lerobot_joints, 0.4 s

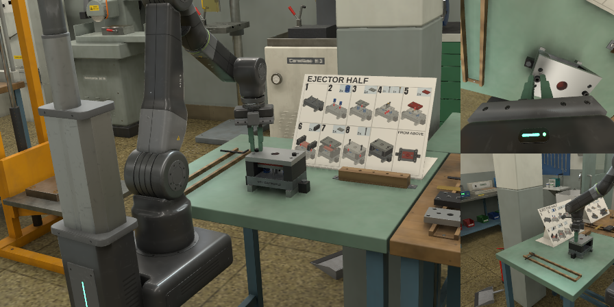R joints -4 24 101 0 55 158, 459 -34 121, 0 0 -100, 45 -89 0, 12. Torso joints 456. Base. Camera -932 -913 652, 78 54 -31, 55 -83 -8
{"j1.pos": -4.3, "j2.pos": 23.7, "j3.pos": 100.9, "j4.pos": 0.1, "j5.pos": 55.5, "j6.pos": 157.5, "grip.pos": 11, "t1.pos": 455.9, "forward.pos": 0.0, "left.pos": 0.0, "turn_left.pos": 0.0}

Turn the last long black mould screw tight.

{"j1.pos": -4.3, "j2.pos": 23.6, "j3.pos": 100.9, "j4.pos": 0.1, "j5.pos": 55.6, "j6.pos": 162.5, "grip.pos": 25, "t1.pos": 455.9, "forward.pos": 0.1, "left.pos": 0.1, "turn_left.pos": 0.0}
